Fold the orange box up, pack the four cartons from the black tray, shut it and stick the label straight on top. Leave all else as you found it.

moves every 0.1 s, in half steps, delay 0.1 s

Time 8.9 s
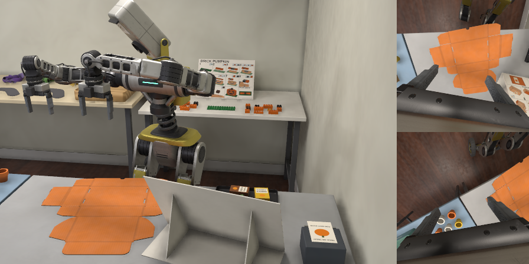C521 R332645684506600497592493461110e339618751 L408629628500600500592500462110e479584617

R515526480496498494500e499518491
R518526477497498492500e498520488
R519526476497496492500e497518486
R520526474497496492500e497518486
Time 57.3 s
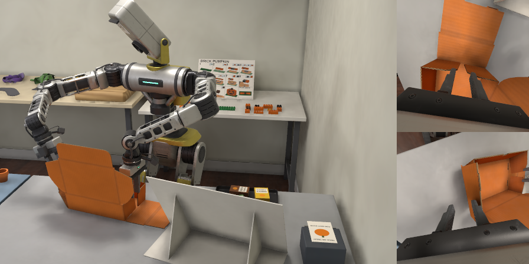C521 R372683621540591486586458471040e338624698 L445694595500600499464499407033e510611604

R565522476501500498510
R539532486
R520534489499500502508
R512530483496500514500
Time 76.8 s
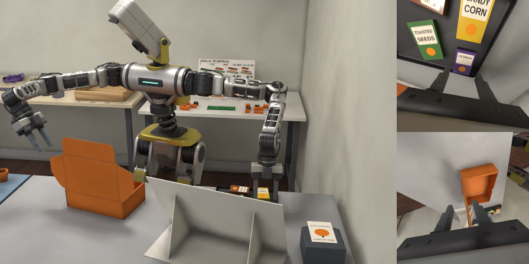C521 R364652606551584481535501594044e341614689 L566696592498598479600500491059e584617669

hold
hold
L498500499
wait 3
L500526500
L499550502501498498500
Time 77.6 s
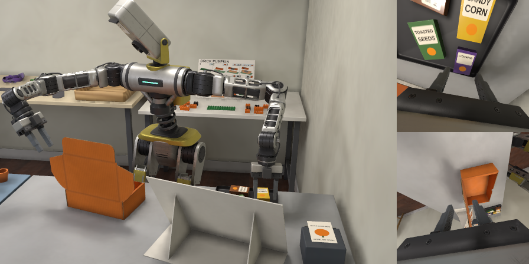C521 R364652606551584481535501594044e341614689 L566697592498598479600500491059e583617669

L499554502
L499544502e495486465
L499530502e496484474
L500518500500500500460e496492483
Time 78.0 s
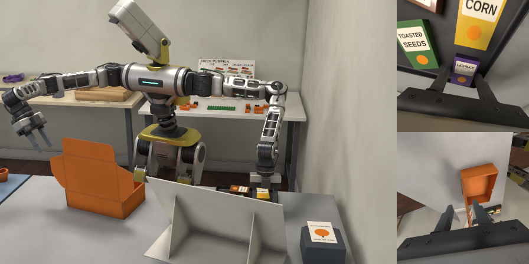C521 R364653606551584481535501594044e341614689 L566708592499598480600499492059e583615663

L501506498500500500460
L500502500500500500460
L499502502500500500490
L499494502500500500490
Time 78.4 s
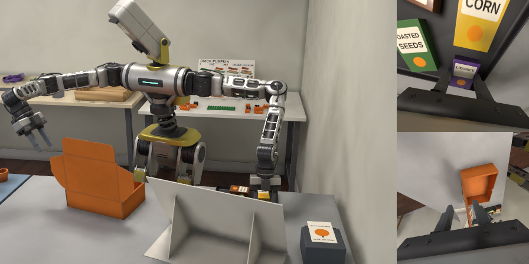C521 R364652606551584481535501594044e341614689 L566709592499598479600499492049e582614660

L500458500502500501490
L494418499499502502500
L468398504499510502500
L438402508500518500500
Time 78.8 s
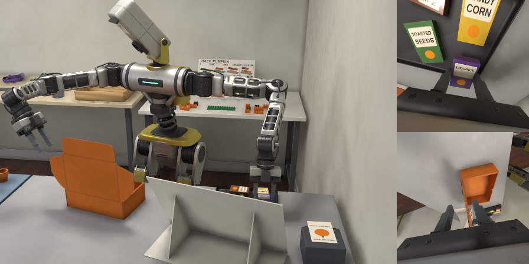C521 R364652606551584481535501594044e341614689 L564697592498598479600500491049e583614666

L403436513501530498500e500500500
L376474516500542500500e495504472
L362494517502546501500
L363500520502546501500
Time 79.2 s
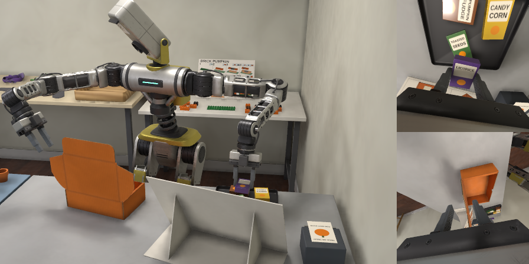C521 R364653606551584481535501594044e341614689 L542686595494598480594499466049e583614667

L363502520500544500500
L363500520499544502500
L363500520501544503500
L365500521502544501500
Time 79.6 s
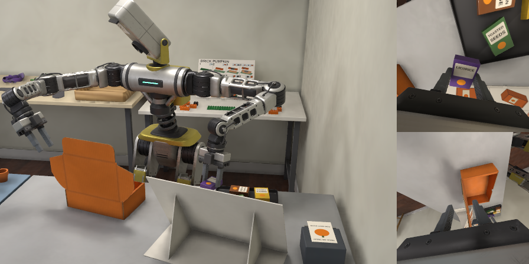C521 R364652606551584481535501594044e341614689 L509686601487598484575500434049e576612644

L365500521500544500500e429494391
L365500521499544502500e415490394
L367498521499544502500e403490402
L367500521502544501500
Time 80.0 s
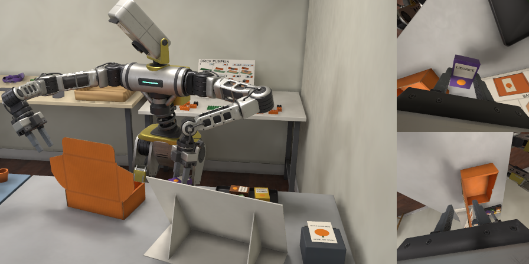C521 R364653606551584481535501594044e341614689 L483686605483598489553500415049e563611626

L366498519502544501500
L365500521499544502500
L365500521499544502500e371504451
L367500521499544502500e372500465
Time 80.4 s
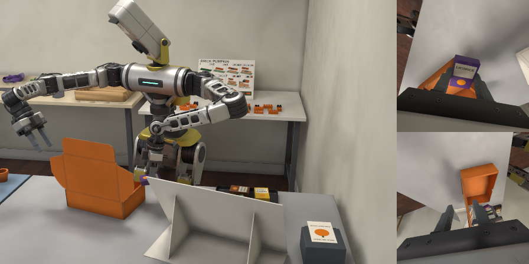C521 R364652606551584481535501594044e341614689 L454686610481598496522500402049e537611609

L367498521499544502500
L367500521500544500500
L369500520502544501500
L375500518499544502500
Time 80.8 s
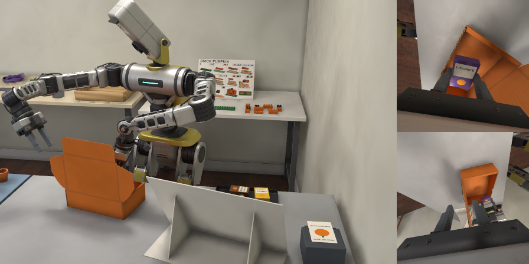C521 R364652606551584481535501594044e341614689 L424686615481598503488501401049e508613604

L396504514499536502500e397512521
L422508510499524502500
L459506504499512502500
L487502501
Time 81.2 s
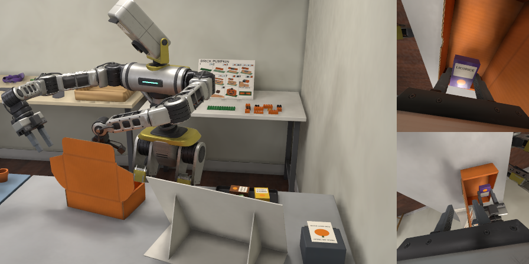C521 R364652606551584480535501594044e341614689 L404687618481598508466501406049e486616609

hold
L501500498500500500500
hold
L503506499
L503530499
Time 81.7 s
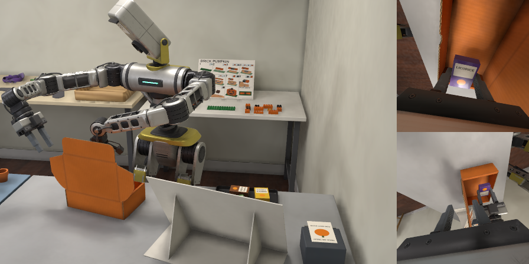C521 R364652606551584481535501594044e341614689 L403688618481598508465500406049e484617609

L503558499500502500500
L502574501
L502574501
L502562501
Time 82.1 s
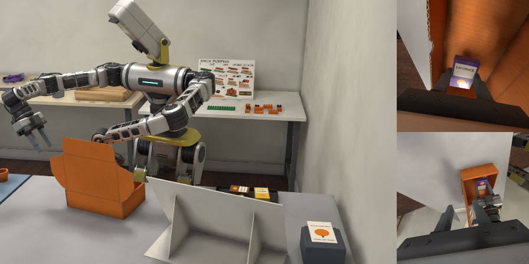C521 R364653606551584481535501594044e341614689 L404700618481598508464501407049e483623611

L503546499e495520507
L500526500
L500512500498502499510
L500504500500502500509
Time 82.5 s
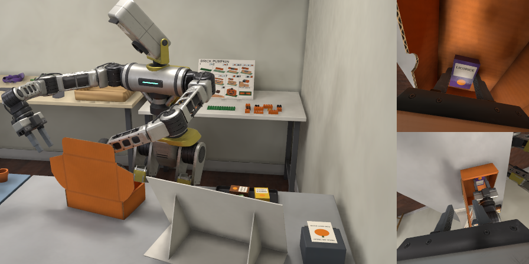C521 R364653606551584481535501594044e341614689 L404709618481598508464500407050e482629612

L500502500500500500500
L500500500
L500492500
L500458500
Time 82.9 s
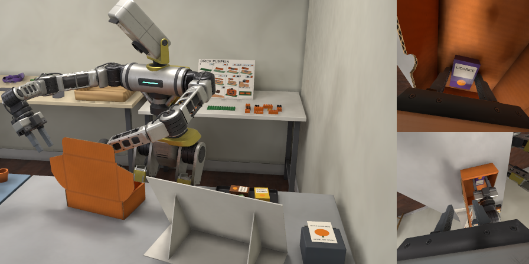C521 R364652606551584481535501594044e341614689 L404709618481598508464500407058e482629613

L504422500
L525402493500498500500e539438475
L551402487500494500500e557434472
L586434478501488498500e590450473
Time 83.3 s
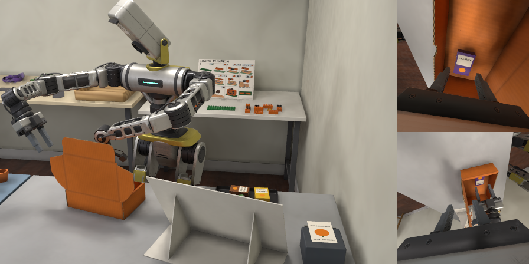C521 R364652606551584481535501594044e341614689 L409689617481598507465500406058e490617608

L612472472501484498500e609474479
L626494469501484498500e625484488
L628500470501484498503e620488499
L628502470501484498500e622490511
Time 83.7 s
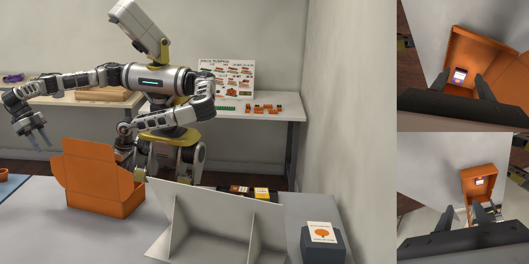C521 R364653606551584481535501594044e341614689 L432685611480598505475500403059e508613604

L627502467501484498500
L628502470502484496500
L627502472502484496500
L627502474499484497500
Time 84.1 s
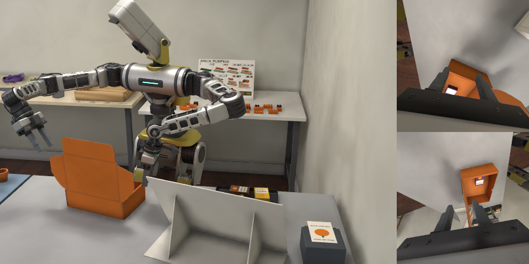C521 R364652606551584481535501594044e341614689 L459685604481598503487500401061e535611609

L627502483499480497503e608494563
L628500500502460496500e603494575
L627500518502440494504
L625502534501430492500
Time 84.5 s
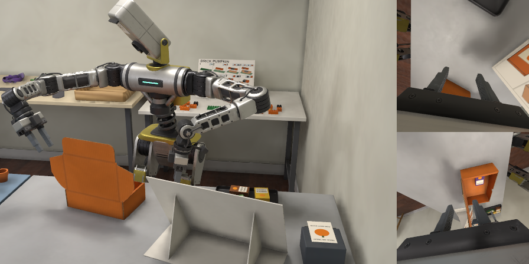C521 R364653606551584481535501594044e341614689 L487685602483598498512500401068e559610623

L623500542503426493504
L621500547503424493500
L621500547505424493505
L623502548504426495500e541508637
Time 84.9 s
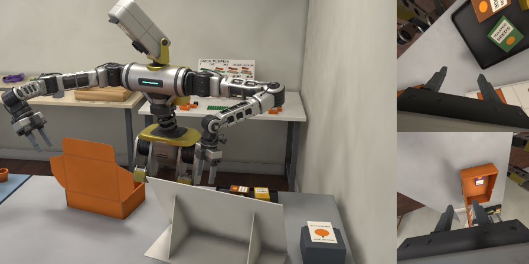C521 R364652606551584481535501594044e341614689 L517685612491599492568500427077e580612654

L620504549504426495504e528510638
L608512546506428496500e515506622
L595524538506434496504e505500591
L563544525503460497500e500496546
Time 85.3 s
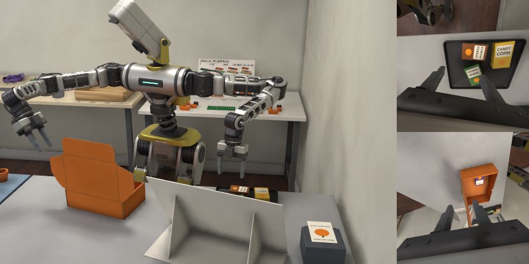C521 R364652606551584481535501594044e341614689 L541688622497600492596500472085e584614681

L534556512503486499500e501498509
L514538504
L504514502
hold
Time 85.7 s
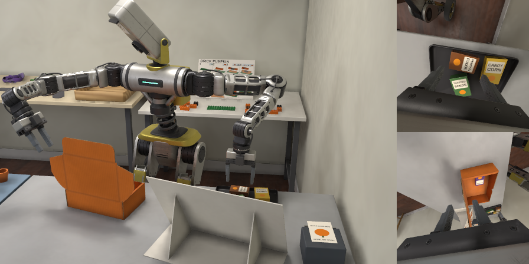C521 R364652606551584481535501594044e341614689 L545696623498600494598500478085e584613682

hold
L498526499
L499550502498502499500
L498556504
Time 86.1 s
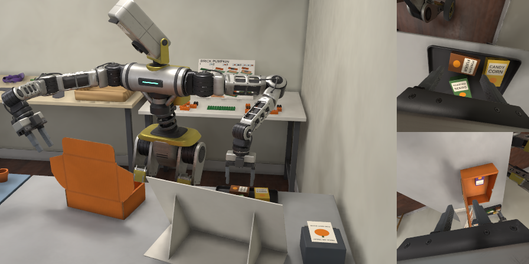C521 R364652606551584481535501594044e341614689 L545700624498600493597500478085e584613680

L499546502500502500503e499492461
L499530502e498488464
L500516500500500500460e499490478
L500506500500500500460
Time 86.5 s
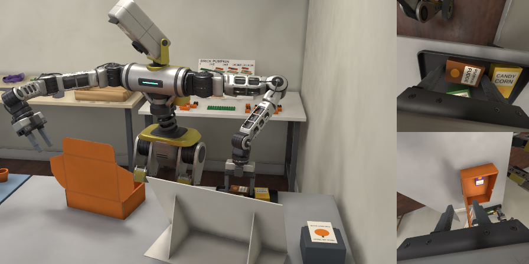C521 R364652606551584481535501594044e341614689 L545709624499600493597500477075e584611672

L500502500500500500460
L500502500500500500490
L500494500500500500490
L500458500500500500490
L494418499
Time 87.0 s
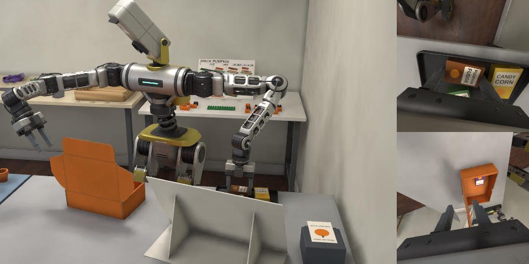C521 R364653606551584481535501594044e341614689 L545708624499600493597500476074e584611672

L468398497e503500538
L439402491500502500500
L405436483500504500500
L380472481
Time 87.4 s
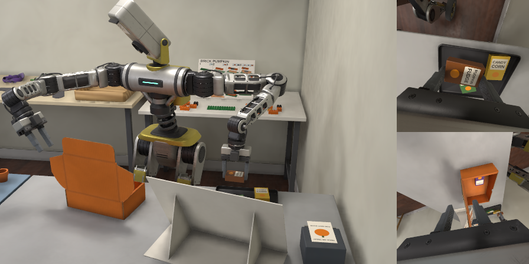C521 R364652606551584481535501594044e341614689 L538689623499600493597500476074e584611678

L367492480500504500500
L363498479500506500500
L365500479500506500500
L365500479502504501500e399502350
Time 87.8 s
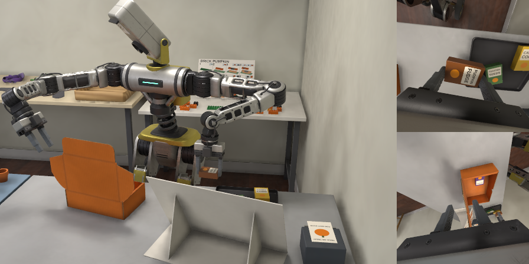C521 R364652606551584481535501594044e341614689 L511686619499600493596499473074e577612646

L365500479501504503500e386498371
L365500479499506502500e379500392
L365500479499506502500e370504412
L365500479499504502500e369506431
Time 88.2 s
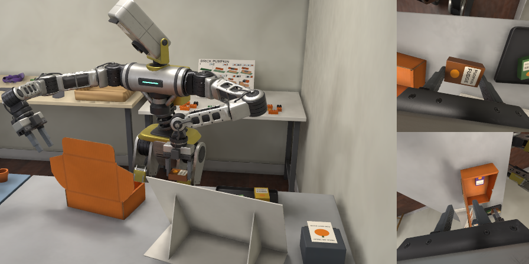C521 R364653606551584481535501594044e341614689 L478686614499600493595499469074e545613613

L365498479499504502500e370506449
L367500480500506500500e370508464
L369500481499506502500e372506478
L373500481499506502500
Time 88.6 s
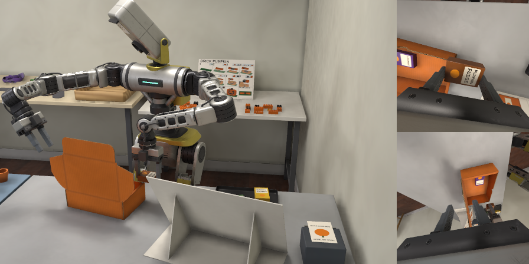C521 R364652606551584481535501594044e341614689 L452686610499600493594499466074e523614606

L393502480
L421506486
L457506493499502502500
L486502496
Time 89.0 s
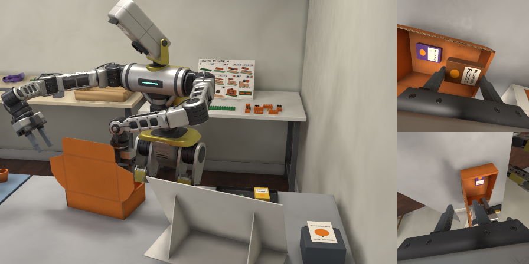C521 R364652606551584481535501594044e341614689 L429687607499600493593499464074e500616605

hold
hold
L501500498
hold
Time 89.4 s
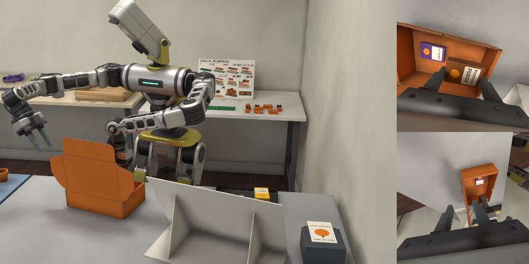C521 R364652606551584481535501594044e341614689 L428687607498600493593499464074e499617605

L501516498
L500546500502500501500
L502570501
L503576499
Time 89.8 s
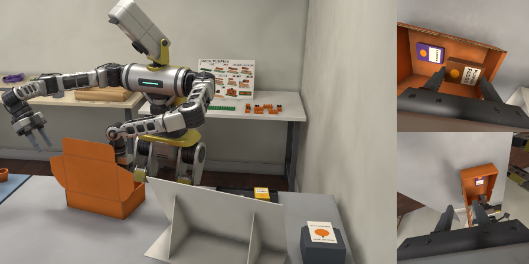C521 R364652606551584481535501594044e341614689 L428694607498600494593500463074e499619606

L501568498e492532508
L500556500e492524508
L500538500e493518506
L500520500e497510503
